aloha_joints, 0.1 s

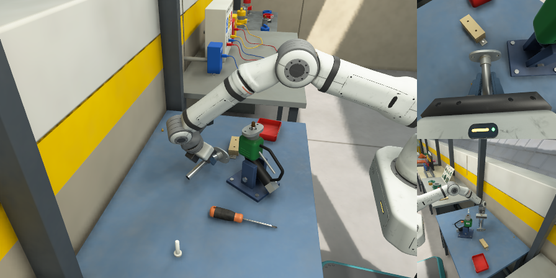R joints -5 66 66 -31 72 140, 677 -58 66, -28 -52 -81, -88 48 -1, 20. Torso joints 511. Base. Camera 448 816 744, 22 -81 -55, -97 -26 0
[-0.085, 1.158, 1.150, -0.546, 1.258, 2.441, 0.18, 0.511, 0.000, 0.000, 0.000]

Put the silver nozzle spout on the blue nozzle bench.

[-0.039, 1.065, 1.258, -0.481, 1.104, 2.340, 0.00, 0.511, 0.000, 0.000, 0.000]
